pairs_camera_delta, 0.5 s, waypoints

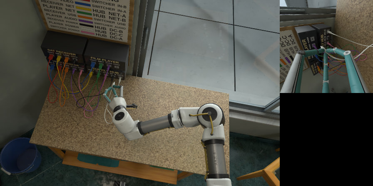R -147 -22 1258, -26 -50 83, -61 75 26, 6, tips 0 -14 200, 7 1 199, -7 2 199. Base. Camera 1419, 8 -44 -89

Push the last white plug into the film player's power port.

position x=+5 y=-58 z=+27 rotation rx=+1.5 ry=-1.0 rz=-0.5 grip=-2 thumb thumb_x=+0 thumb_y=+0 thumb_z=+0 index index_x=-13 index_y=-1 index_z=-4 middle middle_x=+13 middle_y=-3 middle_z=-5 | base forward=+0 left=+0 turn_left=+0.0
